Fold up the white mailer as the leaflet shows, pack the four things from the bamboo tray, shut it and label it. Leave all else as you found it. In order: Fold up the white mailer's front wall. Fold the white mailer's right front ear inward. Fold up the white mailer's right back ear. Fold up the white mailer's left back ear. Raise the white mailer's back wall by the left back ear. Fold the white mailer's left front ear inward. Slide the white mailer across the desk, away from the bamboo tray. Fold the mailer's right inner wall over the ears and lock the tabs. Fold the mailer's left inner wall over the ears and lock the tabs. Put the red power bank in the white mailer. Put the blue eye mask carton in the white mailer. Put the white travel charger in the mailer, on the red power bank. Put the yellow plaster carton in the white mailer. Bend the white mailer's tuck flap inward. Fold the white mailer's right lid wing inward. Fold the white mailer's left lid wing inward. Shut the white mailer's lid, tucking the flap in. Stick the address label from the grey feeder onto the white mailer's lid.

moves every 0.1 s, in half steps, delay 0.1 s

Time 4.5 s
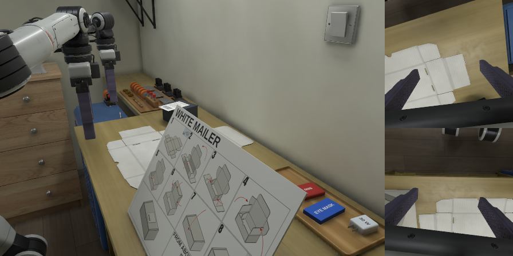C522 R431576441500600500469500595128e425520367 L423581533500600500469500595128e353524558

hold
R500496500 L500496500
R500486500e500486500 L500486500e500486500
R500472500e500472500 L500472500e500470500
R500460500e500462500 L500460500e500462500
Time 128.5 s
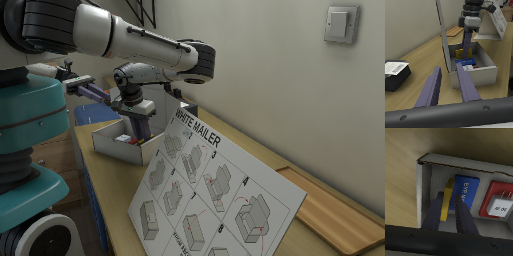C522 R457616496511598518416500554023e502533433 L413587545581526447445500416032e319537525

hold
hold
R500500500500500500497
hold
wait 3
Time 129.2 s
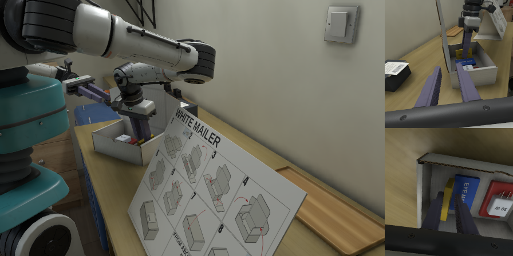C522 R457616496511598518416500554023e502533433 L413587545581526447445500416032e319537525

R500500500500500500497
hold
R500500500500500500497
hold
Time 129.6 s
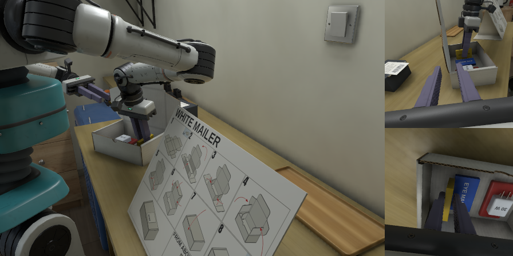C522 R457616496511598518416500554017e502533433 L413587545581526447445500416032e319537525

R500500500500500500497
hold
R500500500500500500497
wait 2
R502498499
R510498492
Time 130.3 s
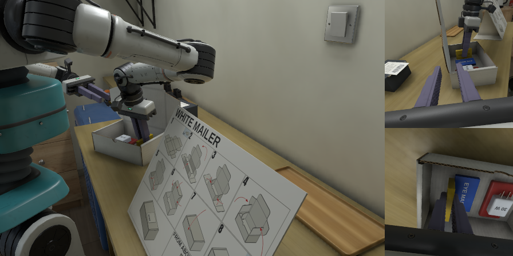C522 R457616496511598518416500554011e502533433 L413587545581526447445500416032e319537525

R518498487
R514500491
hold
hold
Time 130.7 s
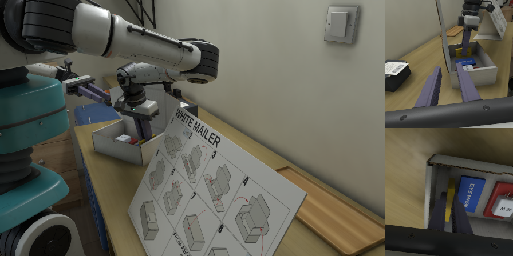C522 R460615494511598518416500554011e504533430 L413587545581526447445500416032e319537525

R498508501
R498514501
R501514502
R501508502500500500512
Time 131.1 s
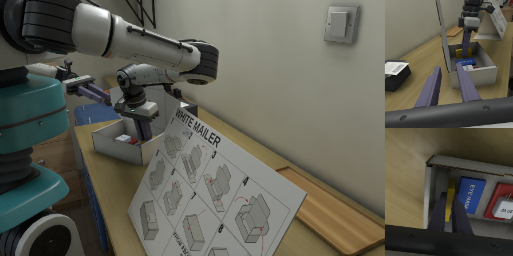C522 R460617494511598517416500554011e503533430 L413587545581526447445500416032e319537525

R500504500
hold
hold
hold
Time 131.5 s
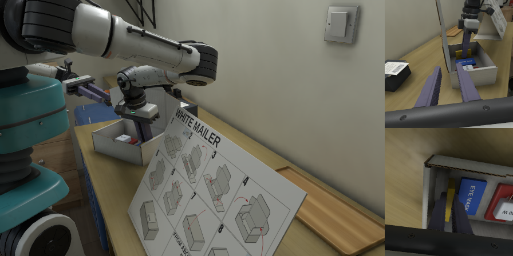C522 R460618494511598518416500554011e503534431 L413587545581526447445500416032e319537525

hold
hold
hold
R498460501
R500420500500500500509
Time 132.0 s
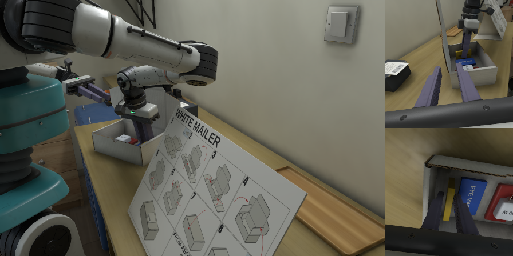C522 R460617494511598517416500554023e503534430 L413587545581526447445500416032e319537525

R506406498
R517414494
R554442479
R591472463
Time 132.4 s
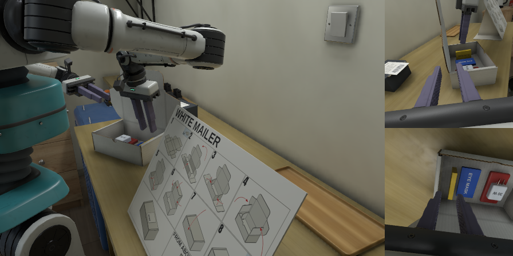C522 R461600494511598518416500554032e507525429 L412587545581526447445500416032e319537525

R609488455
R610490456499504503500
R594492465496514517500
R574494476491526533500
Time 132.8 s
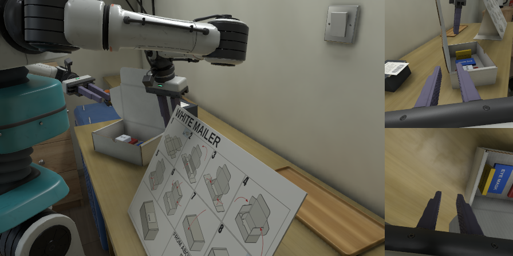C522 R486595484509598517417498556032e516519410 L413587545581526447445500416032e319537525

R545496489490536547500
R520496501489540551500
R507496506488540554500
R499494509488540554500
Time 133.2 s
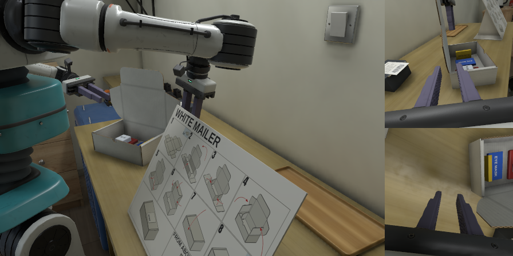C522 R495594482477597511440477577032e518519400 L413587545581526447445500416032e319537525

R496492512488542554500
R493492515488542554500
R494492517488540554500
R494490519490540553500
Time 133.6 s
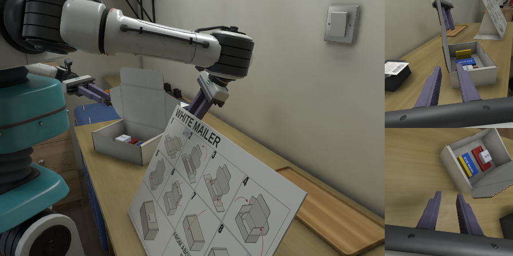C522 R494592485443581516480468593032e517524402 L413587545581526447445500416032e319537525

R494490519490540553500
R497490520488542552500
R498488522488542552500
R500488522488540554500
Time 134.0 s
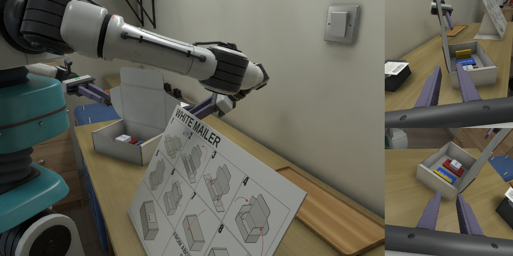C522 R493589490422555532522477595032e514532403 L413587545581526447445500416032e319537525

R501488521488540554500
R503490520491538550500
R503494514494524530500
R502498506497508510500
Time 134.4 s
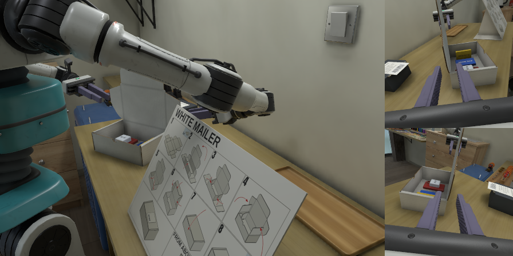C522 R493587493418529550551497586032e511540401 L413587545581526447445500416032e319537525

hold
hold
hold
Re507484502
Re510476505
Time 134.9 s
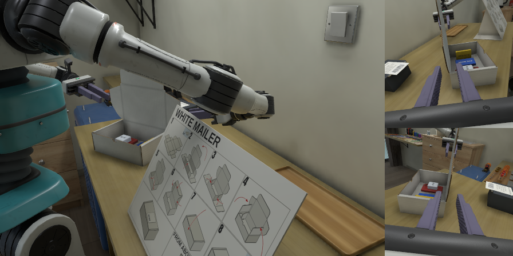C522 R494587494419526552554500584032e511541400 L413587545581526447445500416032e319537525

Re510474505
Re509474507
Re507474508
Re506478511
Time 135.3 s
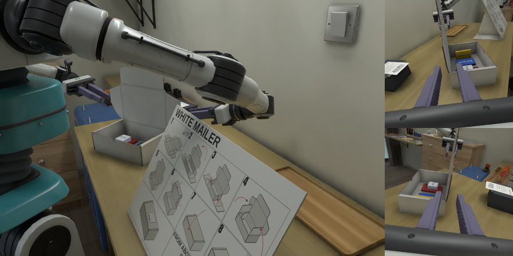C522 R494587494419526552554500584032e513535402 L413587545581526447445500416032e319537525

Re506476511
Re506476511
Re505476513
hold
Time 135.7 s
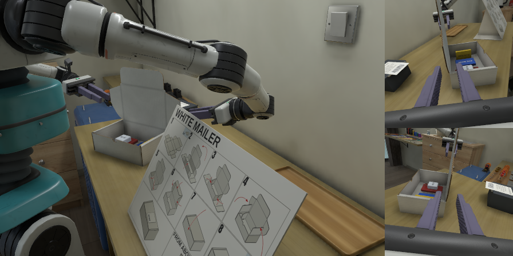C522 R494587494419526552554500584032e515530404 L413587545581526447445500416032e319538525

hold
hold
hold
R497456516494500489468e514452491 L533502479e503516492
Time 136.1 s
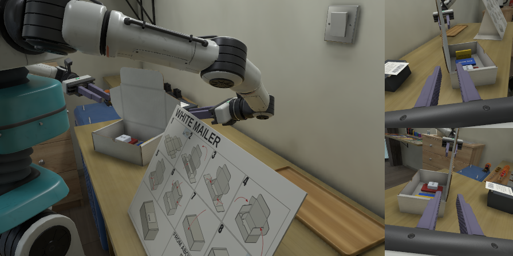C522 R494587494419526552554500584032e515528405 L413587545581526447445500416032e319537525

R498414533488500481500e522412485 L565504458e510532486
R497398537485500478500 L578504451e518540485
R493404537485500478500 L577504454e524542484
R471418543488500481500 L575504455
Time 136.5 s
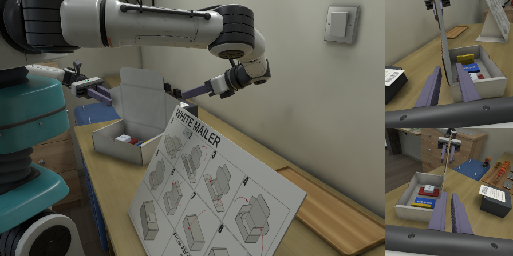C522 R493569501424541550554500584000e518514404 L426588537581526447445500416032e322543523

R445438547491502488500 L569504457500500500468
R425462545496500495500 L542504476
R416480544499500498500 L514502492
R412486544
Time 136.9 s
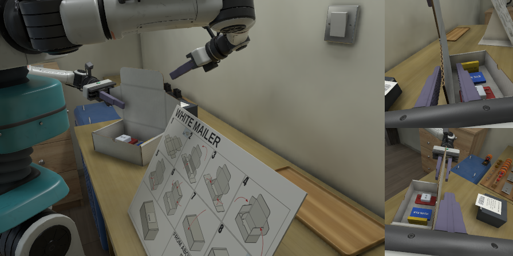C522 R480557511427550547555500584000e518502407 L438588530581526447445500417028e328548521

R416488538e489482534
R444494517e494484517
R476500492e502496493
R486506473
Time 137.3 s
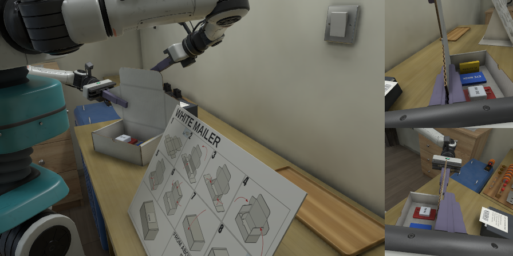C522 R465555517428550547555500584000e516499413 L438588530581526447445500416002e327548521

R480512465
R475522462
R475536462
R478552464
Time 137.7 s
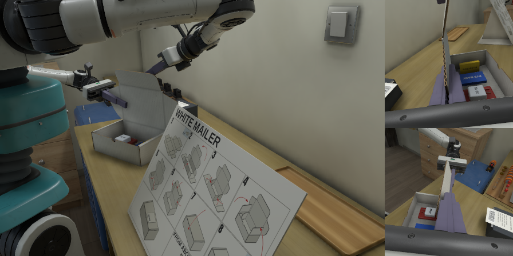C522 R461557511428549549556499583000e518500407 L438588529580526446444502417002e327548521

R481560467
R486554475
R490546480
R500542496
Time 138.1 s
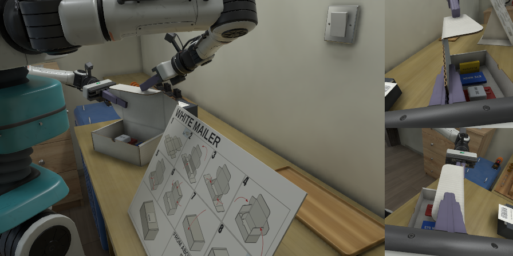C522 R457567504427549548555500583000e518504404 L438588529580526446444501417002e328548521

R512536504
R532512482e504498483
R554492452e506488448
R572490447503500503500e506500438 L498500501
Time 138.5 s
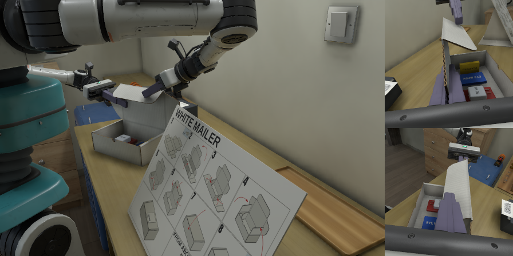C522 R461570501427549548555500584000e519507403 L438588530581526447445500416002e327548521

R582506456506500511500e502520450
R591524470510500515500e500540477
R591532481514500520500e497550497
R589538488512500521500e493554522
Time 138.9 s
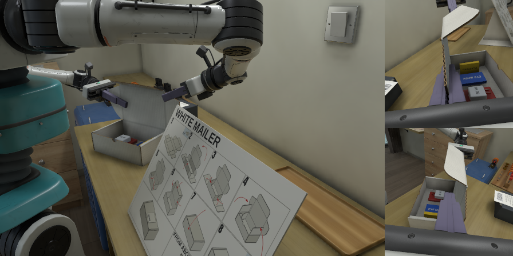C522 R476572493424541550555500584000e519511392 L438588530581526447445500416002e327548521

R583540499512500519500e489558545
R557542527509500512500e482554571
R525542555
R478534560
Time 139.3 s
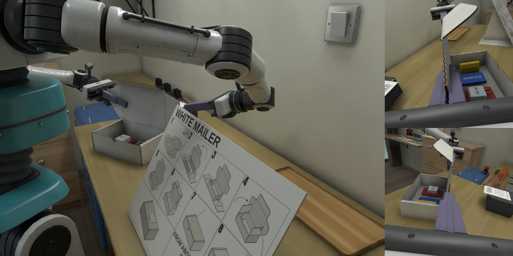C522 R494581495419526553555500584000e517523402 L438588530581526447445500416002e327548521

R446528548500500500530
R459514526500502500500
R486504509
R501500502
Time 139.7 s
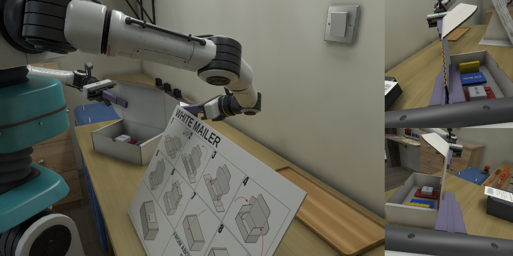C522 R486586503419525553554500584000e514529411 L438588530581526447445500416002e327548521

hold
hold
R496500500500500500516
R485500495
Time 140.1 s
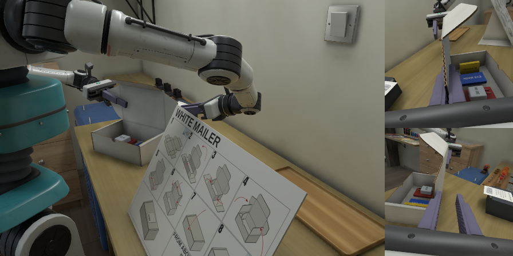C522 R487586504419526553555500583040e514528411 L438588529580526446444500417002e328548521

R473500491
R459496494 L503500503500496500500
R447492501
R447486512
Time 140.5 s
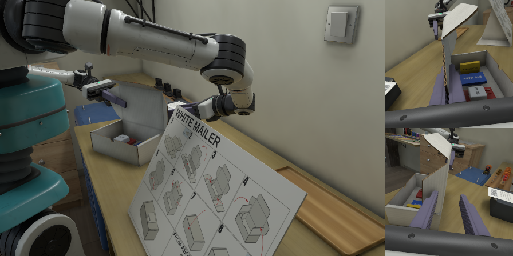C522 R481586502419526553555500583046e515527407 L437588530580526446444500417002e328548521

R452484520e502488506
R458482531
R462482536501500502476
R475486524
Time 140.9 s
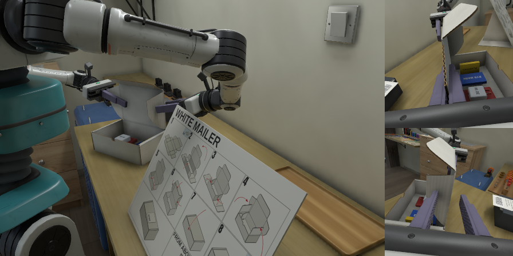C522 R471583507419526553555500584046e515525408 L438588530581525446445500417002e328548521

R491494510500500500500
hold
hold
hold
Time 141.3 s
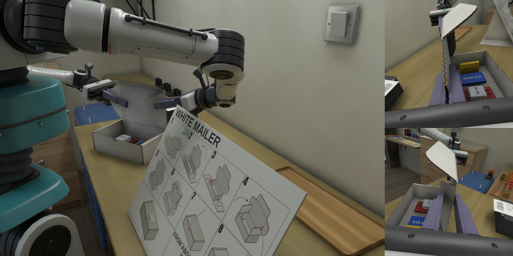C522 R469582509419526553554500584022e515525410 L438588530581526448446500416002e327548521

R503500501500502500478
hold
hold
hold
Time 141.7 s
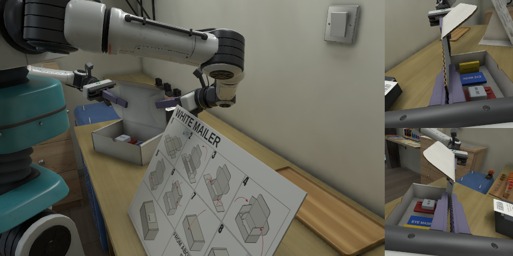C522 R469582509419526552554500584006e515525410 L438588530581526447445500416002e327548521

hold
R503500501500502500500
hold
hold
L500500500500500500530
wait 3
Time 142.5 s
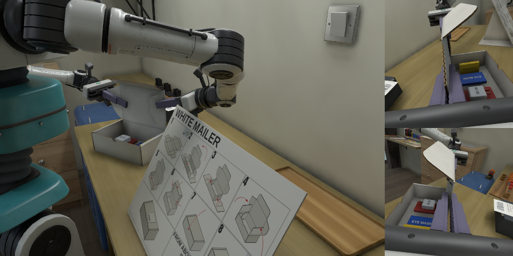C522 R469582509419526552554500584006e515525410 L438588530581526447445500416002e327548521

hold
L500500500
L480496514
L442490539
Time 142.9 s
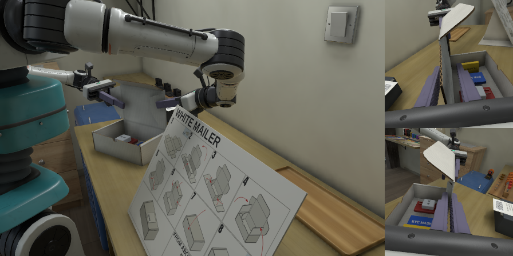C522 R469582509419526553555500584006e515525410 L438588530581526447445500417032e327548521

L415484558
L407482561
L434486563
L476496573
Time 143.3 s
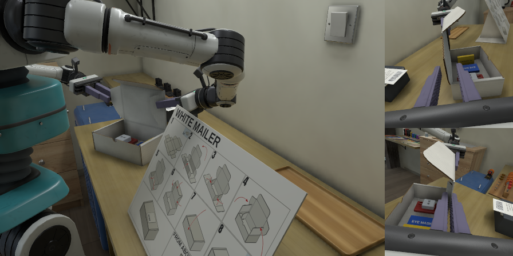C522 R469582509419526553555500584006e515525410 L420585542581526447446500416032e321545522

L522504547
L558510495
L553510465500500500497
L519506461
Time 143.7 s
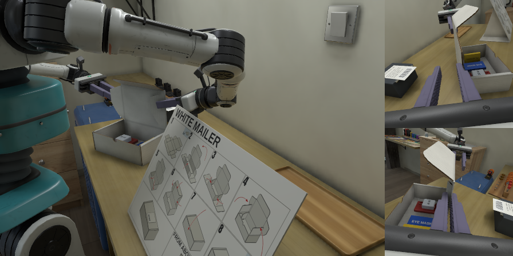C522 R469582509419526553555500584006e515525410 L425586548581526447445500417032e332544524

L494502468500500500514
L494502466
L507498461
L519494454
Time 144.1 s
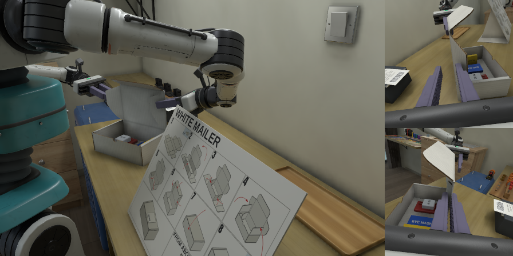C522 R469582509418526552554499584006e515525410 L425586541581526447445500416035e326546522

L526490456
L533486462
L540482470
L545482477500500500500
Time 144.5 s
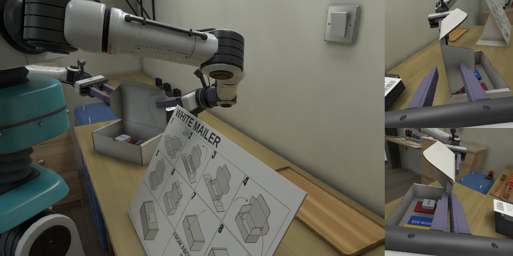C522 R469582509419525552554500584006e515525410 L431584532581526447445500416046e322547520

L539486485500500500476
hold
L504500500
hold
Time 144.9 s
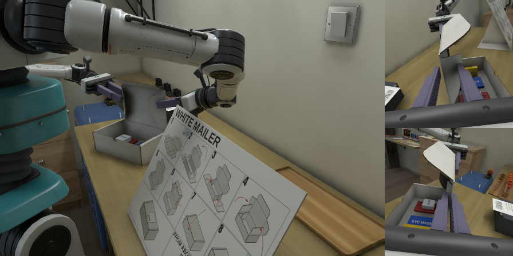C522 R469582509419526553555500583006e515525410 L437582529580526446445500417026e325548521

L500500500500500500497
hold
L500500500500498500490
L500500500500498500490
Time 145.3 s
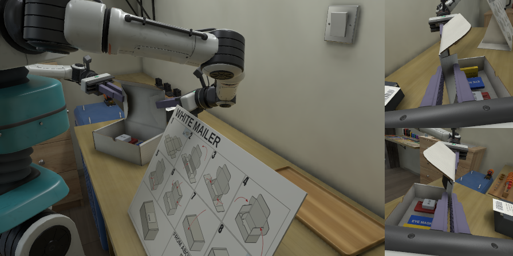C522 R469582509419526553554500584006e515525410 L437582530581526447445500417012e325548521

L501500497500500500495
L501500497500500500495
hold
hold
hold
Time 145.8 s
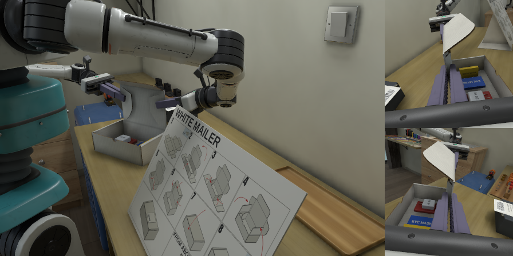C522 R469582509418526552554500584006e515525410 L437582530581526447445500417006e325548521

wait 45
R501500502500504500538
hold
L500500500
R500500500500502500500
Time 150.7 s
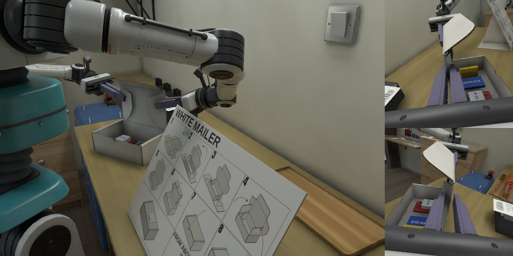C522 R469582509419526552554500584018e515525410 L437582530581526447445500417006e325548521

R500502500
hold
R511498494
R529490480
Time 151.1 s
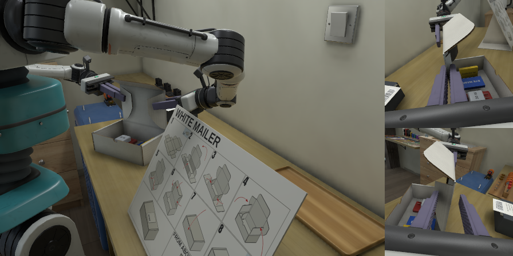C522 R469582509419526553555500584044e515525410 L437582530581526447445500416006e325548521

R550484468
R565480458
R552490463484498504540e507478489 L498500494505500496500
R519514478459494509540e498478529 L493502488515500490500
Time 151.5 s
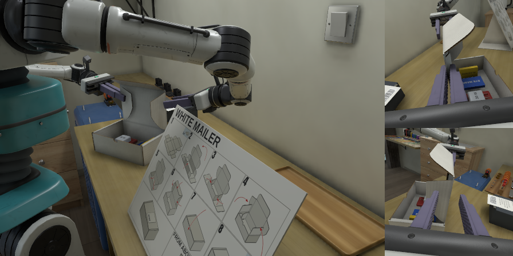C522 R479579503419526553555500583044e517523404 L437582530581526447445500416006e325548521

R496530489443492513540e490488557 L486504480528500483500
R490534491439492514540e482498571 L479508472539500474500
R492532490437492515540e473506575 L474514465546500470500
R492530490437492515527e463520582 L473520463551502466500
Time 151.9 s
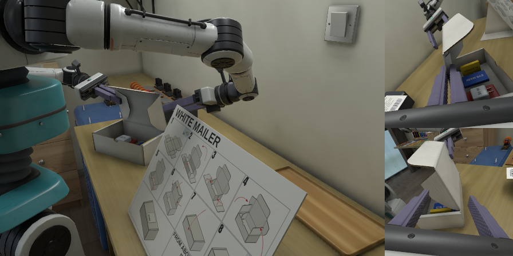C522 R481585498413536534548542577094e515520414 L434583524585525454448529420006e316550517

R493524492453494511500 L476526464553502465500
R495510498478496504500 L477532468553500465500
L479534472550500468500
L483534479543502473500
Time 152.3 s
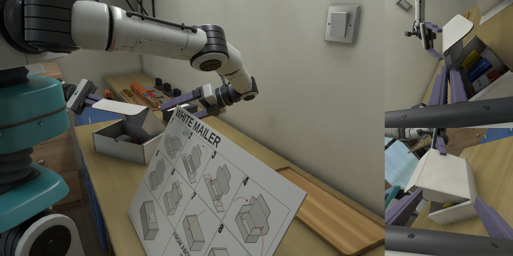C522 R480588497410538520541565564110e508524428 L429588516591518463461570440006e306555506

L491524486531502480500
L496512495514500491500
hold
hold
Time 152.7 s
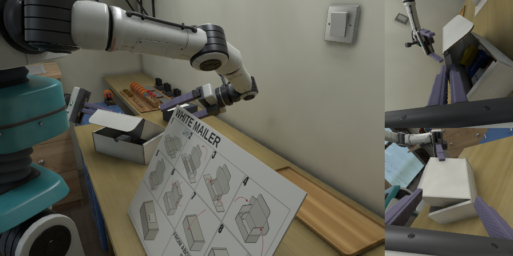C522 R480588497410538520542565564110e508524428 L427592514593514465470584454006e304561499

R469508520
R438516540500498500500
R425518550
R429518550500498500500
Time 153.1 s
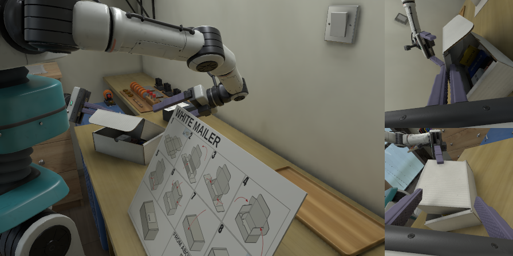C522 R471591503410538519541565565110e506525430 L427592514593514465470584454006e304561499

R428518548500496500500
R430518546
R441520531e475510529
R456522514500500500500
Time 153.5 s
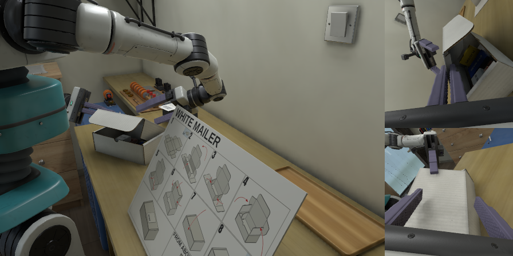C522 R455594513409538517539565565110e498530439 L427592514593514465470584454006e304560499

R470518505
R480516497 L500502500500500500538
R490508497
R497504499
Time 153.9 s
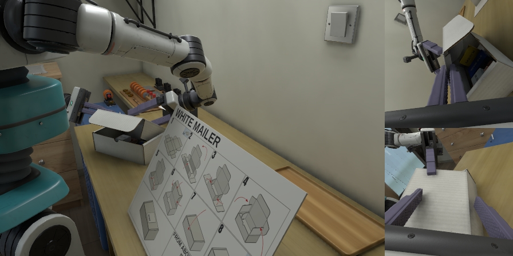C522 R449598514409538517539565565110e496531441 L427593514593514465470584454006e304560499

hold
hold
L500498500
L496498501
